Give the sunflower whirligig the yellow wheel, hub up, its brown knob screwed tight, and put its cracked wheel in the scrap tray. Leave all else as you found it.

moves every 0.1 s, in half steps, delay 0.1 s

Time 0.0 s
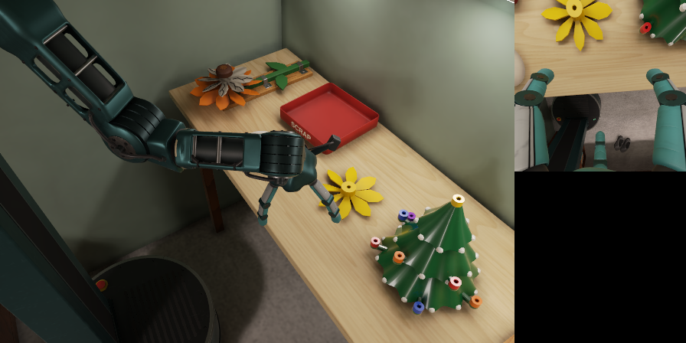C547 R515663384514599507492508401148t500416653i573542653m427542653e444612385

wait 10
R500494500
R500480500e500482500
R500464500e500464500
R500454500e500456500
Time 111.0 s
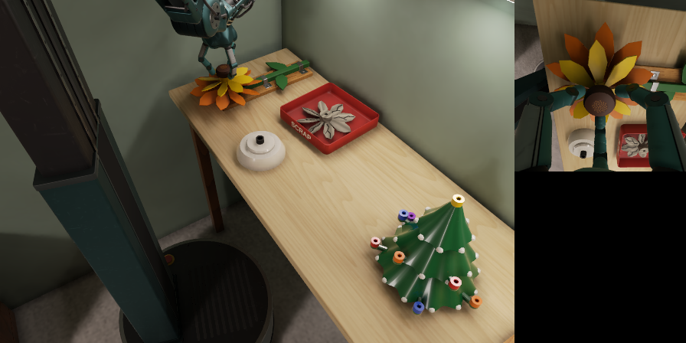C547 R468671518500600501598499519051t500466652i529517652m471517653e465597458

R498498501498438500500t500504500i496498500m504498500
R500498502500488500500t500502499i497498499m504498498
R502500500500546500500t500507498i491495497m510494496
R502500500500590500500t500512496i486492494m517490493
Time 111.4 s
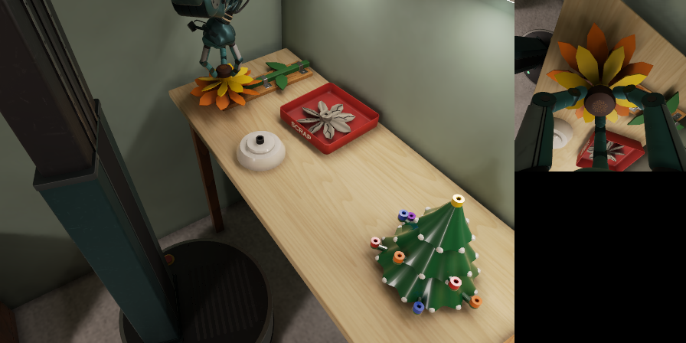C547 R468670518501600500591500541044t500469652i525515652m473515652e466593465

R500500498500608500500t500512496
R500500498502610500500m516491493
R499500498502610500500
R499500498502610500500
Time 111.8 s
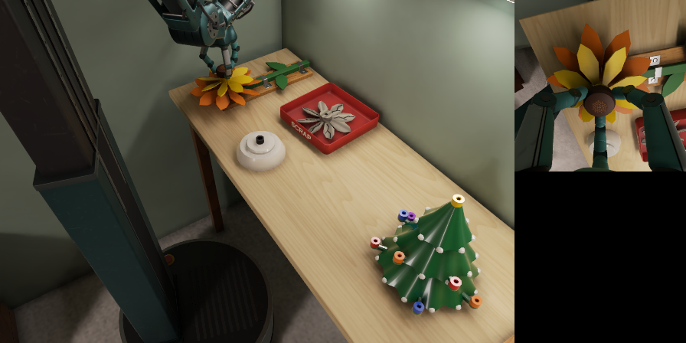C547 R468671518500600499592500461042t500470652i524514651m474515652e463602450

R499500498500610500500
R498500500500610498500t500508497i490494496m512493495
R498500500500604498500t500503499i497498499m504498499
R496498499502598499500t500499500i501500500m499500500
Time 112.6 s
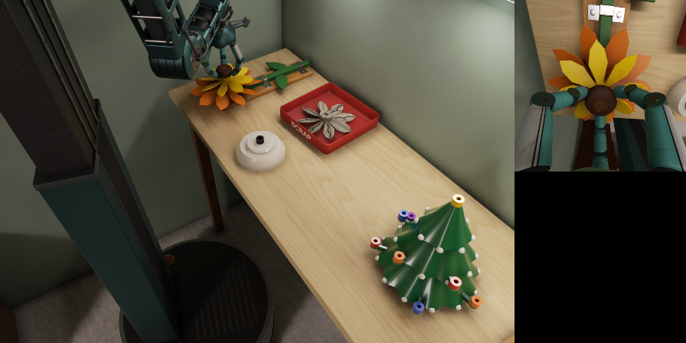C547 R468670518500600500516500401048t500467652i528516652m472516652e455608437

R502500500500408500500i501500499
R501500502500396500500t500499500i502501500m498501500
R500500502500390500500
R501500502500390500500i502501501
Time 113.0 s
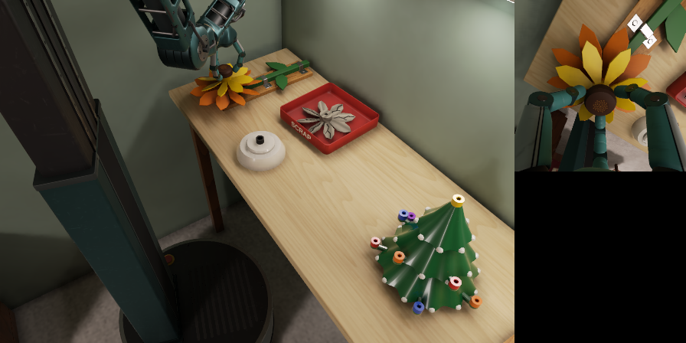C547 R468671518500600500579499438052t500466652i529517652m470517652e461605445

R502500500500390500500t500499501
R500498500500390500500
R500498500500390500500t500504500i496498500m504498500
R500500500498390500500t500505500
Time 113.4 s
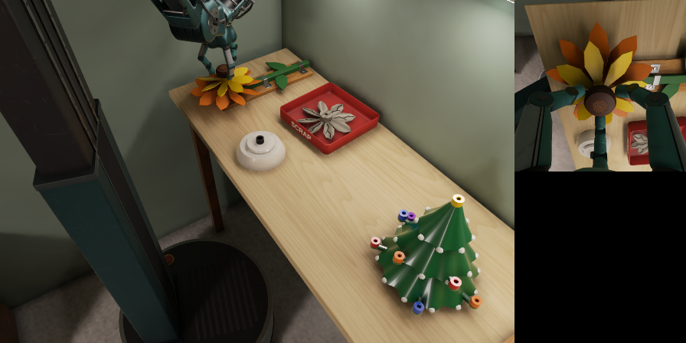C547 R468670518501600501599499517052t500465653i530517652m470517652e465597460

R500500500498412501500t500505500i496498500m504498500
R498498501500454502500t500502500
Rt500506498i493496497m508495497
Rt500511496i487492495m514492494
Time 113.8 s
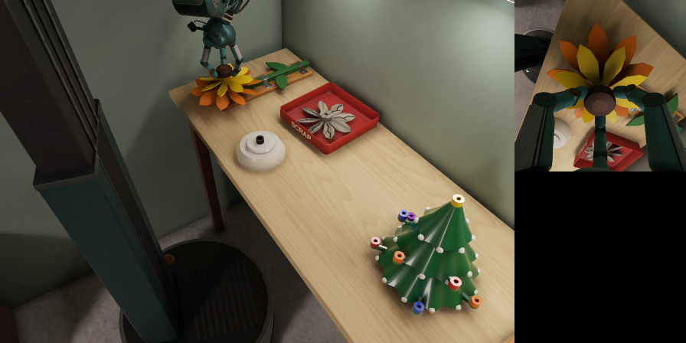C547 R468671518500600500584500555045t500470653i526515652m472516653e466591468

Rt500513495i484491493m517490492
R500498500500518500500t500517493i479488490m523487489
R500498500500552500500t500519492i476486487m526485487
R500498500500580500500
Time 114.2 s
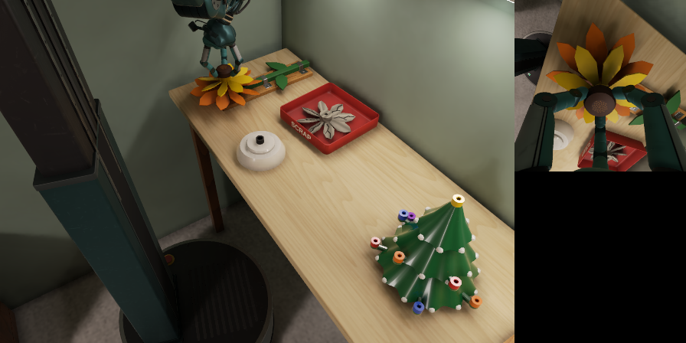C547 R468671518500600500592500539041t500471652i525514651m474515652e466593464

R500498500500590500500t500520492
R500498500500590500500
R500498500500590500500
R500498500500590500500
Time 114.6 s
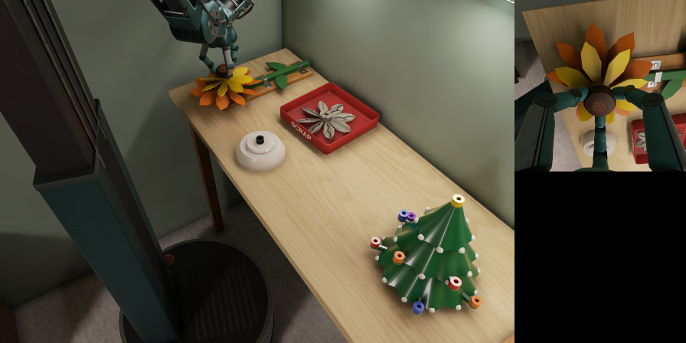C547 R468671518500600499598500481041t500471652i524514651m474515652e464599455

R498498500502590499500
R498498500502590499500t500511496i486492494m515491494
R498498500500588500500t500501500i498499500m502499500
R498498501500570500500t500499500i501500500m499500500
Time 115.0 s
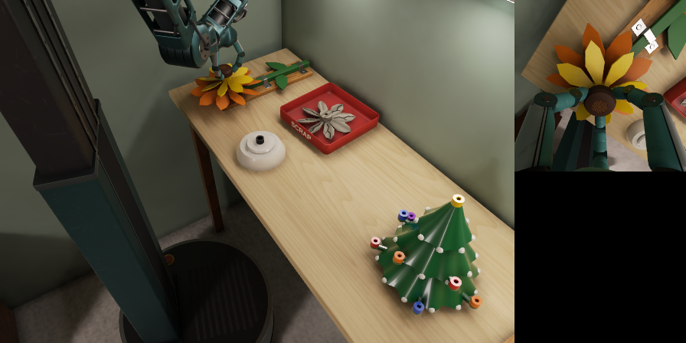C547 R468671518500600500558500418043t500471652i525514652m473515652e459606441

R498498501500534500500t500499500i501501500m499501500
R500500500500488500500t500498499i501501499m499501499
R500502500500438500500t500497499i501500499m499501499
R500502500500406500500t500497500i501501499m498501499
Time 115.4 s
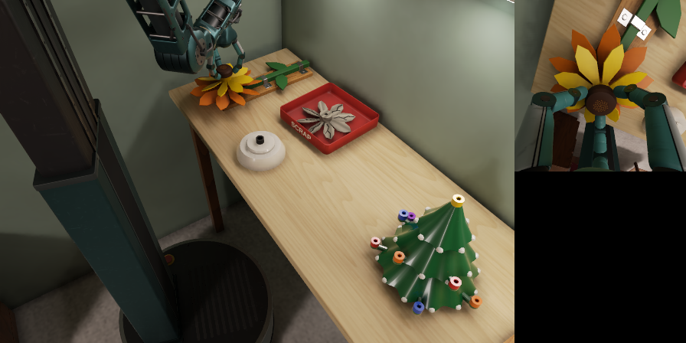C547 R468670518500600500555500417047t500469652i528516652m471516652e458607440

R500500500500396500500m499501500
R502500500500396500500i501501500
R500500500500396500500t500498501i502501501m499500501
R500498500498396500500t500504500i498499501m503498501
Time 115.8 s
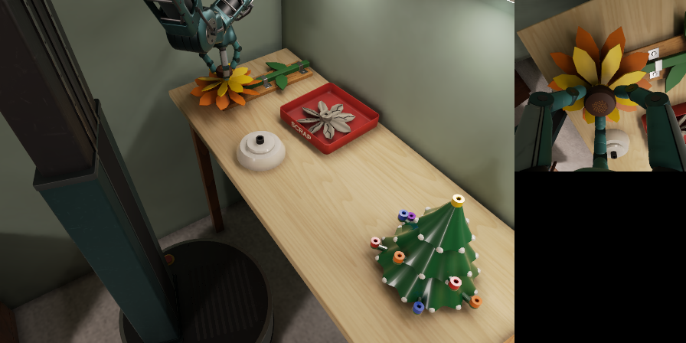C547 R468671518500600501599500489051t500466652i529517651m470517652e464600454

R500498500498396500500t500504500
R500498500500418502500t500505500m504498500
R500500500500460502500t500499500i496498500m504497500
R500500502500502500500i496498500m501500500
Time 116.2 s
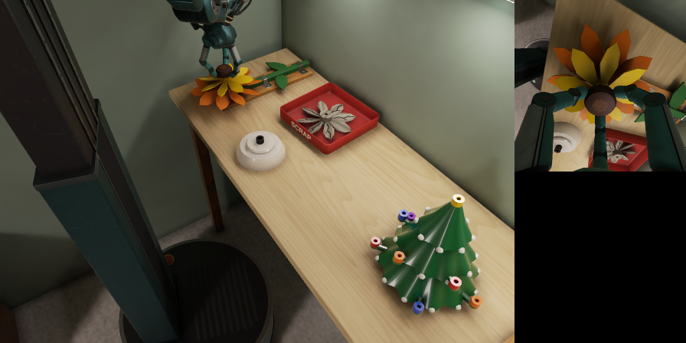C547 R468671518500600500590500544046t500469652i527516652m472516653e466592465

R500498500500534498500
R500500500500552500500t500509498i492496497m510494496
R499500498500556500500t500517495i483490492m521488491
R500500500500550500500t500524490i474485485m528484485
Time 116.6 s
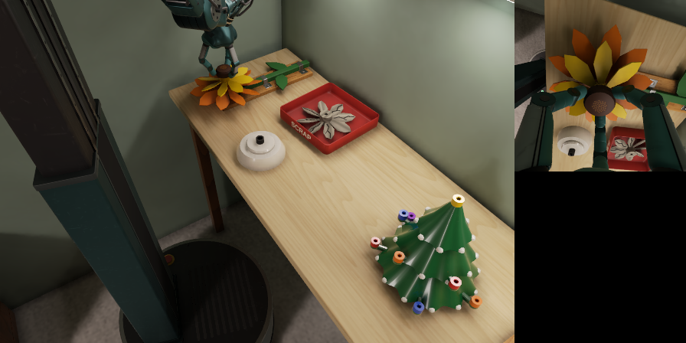C547 R468670518500600500599500513043t500470652i525514652m474515652e465596460

R500500500500540500500t500522491
R500500500500532500500m526485486
R500498500502528500500
R500498500502526500500
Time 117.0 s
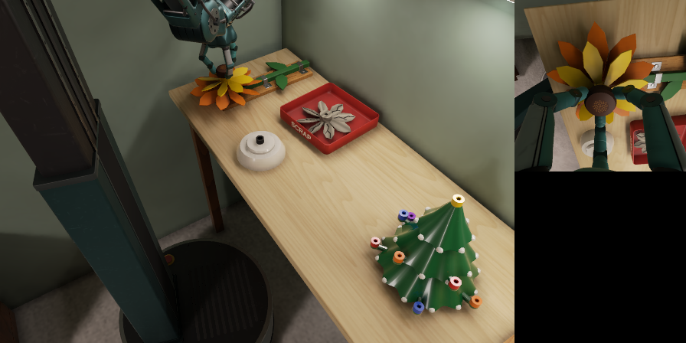C547 R468671518500600500599500487041t500471652i525514652m475515652e464600454

R500498500500526500500
R500498500500528500500
R500498500500528500500
R500498500500528500500
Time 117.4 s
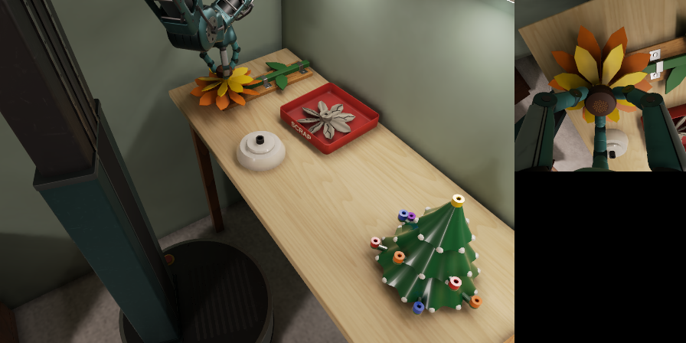C547 R468671518500600500595500469041t500471652i525514652m475515652e463601452

R500498500500528498500m526486487
R500498500500528498500m526486487
R500498500500528500500m526486487
R500498500500528500500m526487487
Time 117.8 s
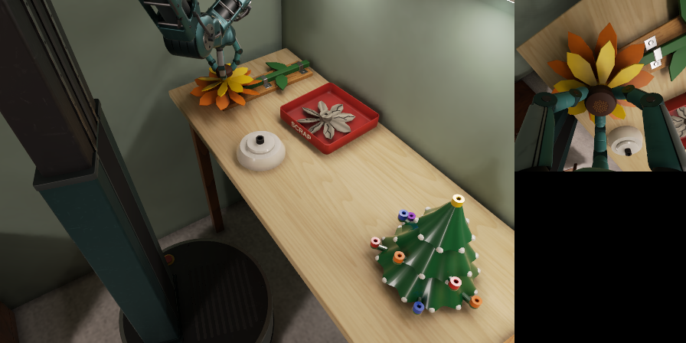C547 R468671518500600500586500449041t500471652i525514652m475515652e462604447

R500498500502528500500m526487487
R500498500502526500500m527487487
R500498500500518500500i475486486m527487486
R500498500500512500500m527487486
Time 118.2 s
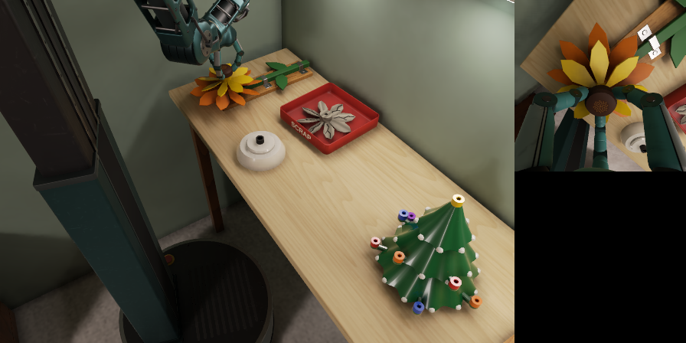C547 R468671518500600500576500435041t500471652i525514652m474515652e460605444

R500500498500512500500i474485485m527487486
R500500498500512500500m528487487
R499498498500512500500i475486486m528487486
R499498498500514498500i475487487m528487487
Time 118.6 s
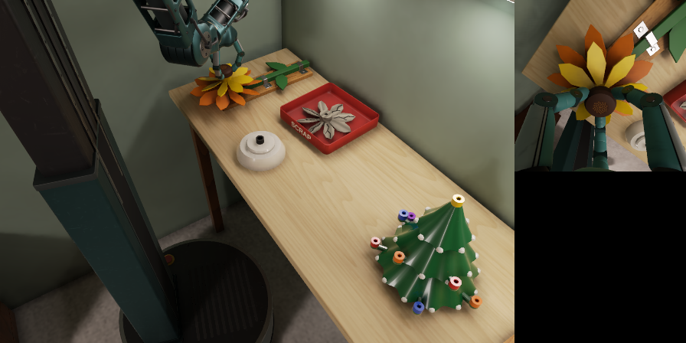C547 R468671518499600500572500430040t500472652i524514651m473515652e460605444

R499500496500522498500i475487487m529487486
R499498496500524500500t500519492i475487487m529487486
R499498498500520500500i475487487m529487486
R497500497500514500500i475488487m529488486
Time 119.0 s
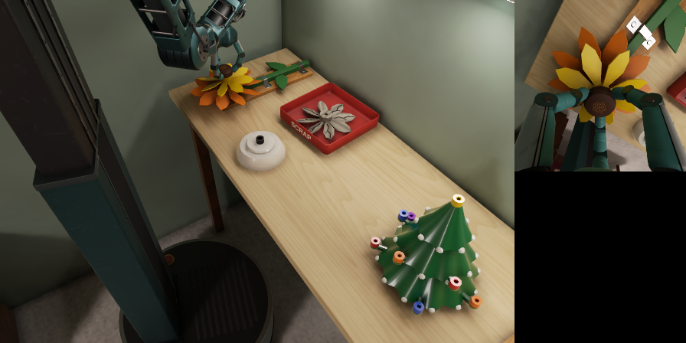C547 R469671518500600500561500421040t500472652i523513651m473516652e459606442

R497498497500512500500i475488487m529487486
R495498497500512500500i476488487m530487486
R498500500500498500500i476489488m530488486
Ri476489488m530488486
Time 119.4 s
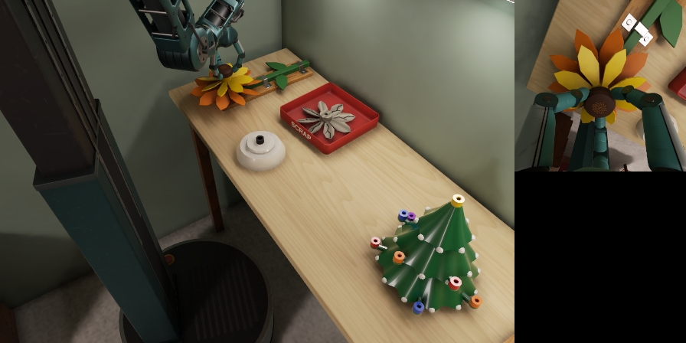C547 R469671519501600500560500420040t500473652i523513651m473516652e459606442

Ri475489487m530488486
Ri475489487m530488486
Ri475489488m530488486
R499498498t500510496i485494494m518493494
Rt500501500i499499500m502499500
Rt500499500i501500500m499500500
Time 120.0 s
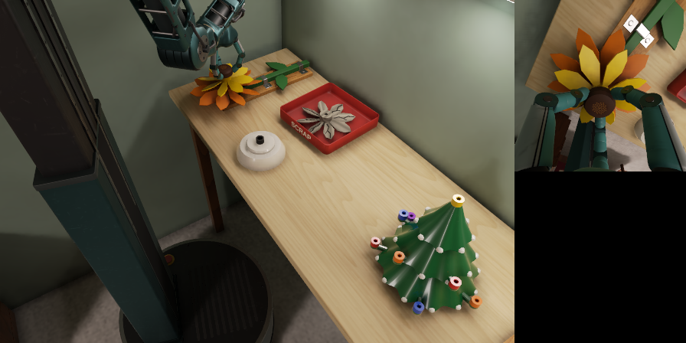C547 R469671519501600500560500420042t500472652i524514652m472516653e459606442

R499498498t500499500i501501500m499500500
R499492498t500498499i501501499m499501499
R499478498t500498499i501501499m498501499
R500458498504500499500t500492500i507504500m494504500
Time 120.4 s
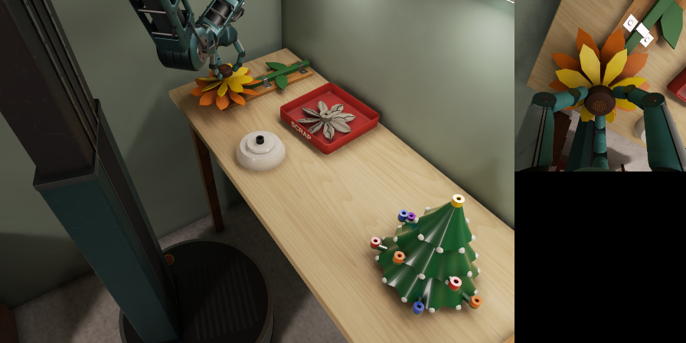C547 R468668518500600500560500420048t500469652i526515651m470517652e459606441

R501440496515500498500t500492501i508505501
R499432487523500498500t500494501i506504501m497502500
R497434472526500496500t500492501i508504501m495503500
R494444459528502495500t500488500i510506500m491505500
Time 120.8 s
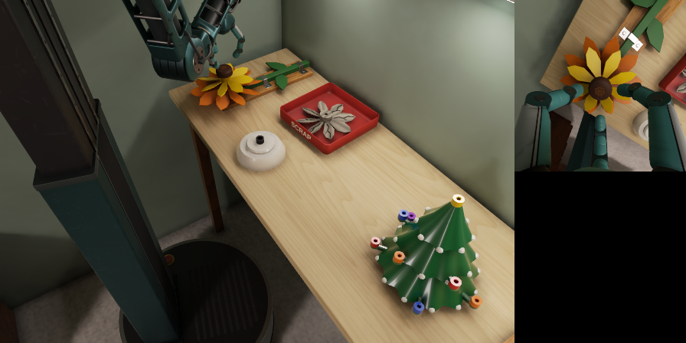C547 R468656517502599513560509420061t500461652i533519652m465520653e457608435

R491456446530502495500t500489500i510506500
R489464436530502497500
R489470429528500497500
R490476434524500496500
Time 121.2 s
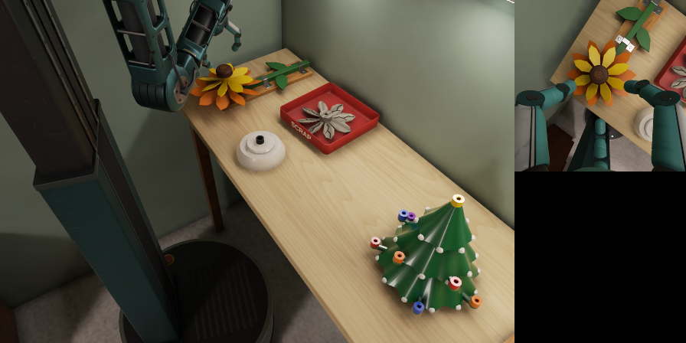C547 R466646505506594534559524423083t500450653i543525652m457525653e450611415

R493484453515500498500
R495490472508500500500
R499496489
hold
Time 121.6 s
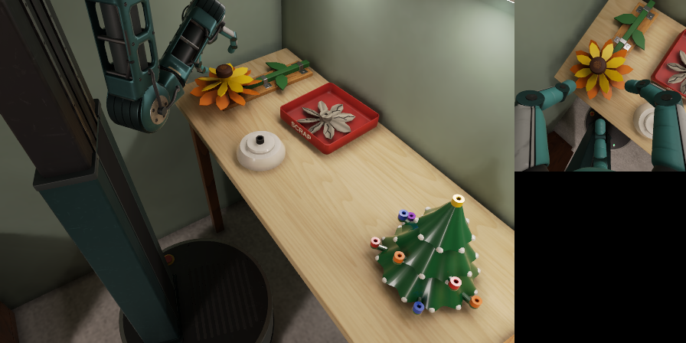C547 R464643496507590544560531426084t500450653i544525652m457525653e443610400

hold
hold
hold
hold
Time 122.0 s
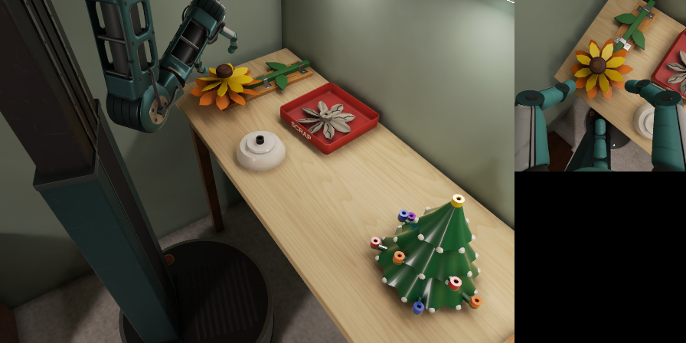C547 R464643496507590543560531426084t500450653i544525652m457525653e443609399

hold
hold
hold
hold
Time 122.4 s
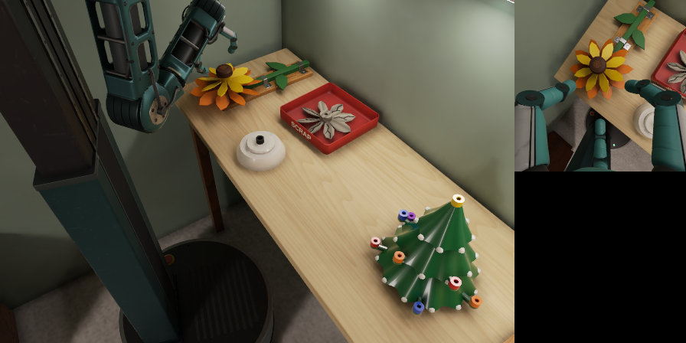C547 R464643496507590543560531426084t500450653i544525652m457525653e443610399

hold
hold
hold
hold
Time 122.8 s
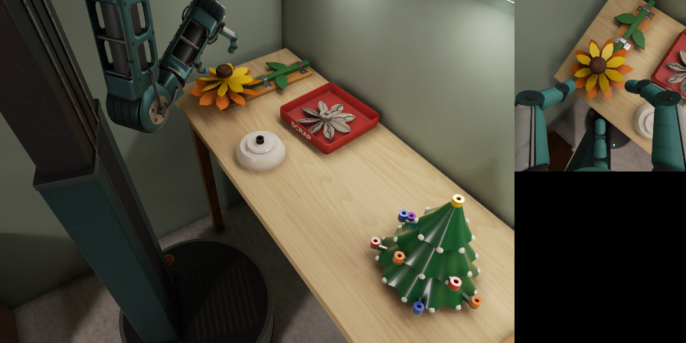C547 R464643496507590543560531426084t500450653i544525652m457525653e443610399

done
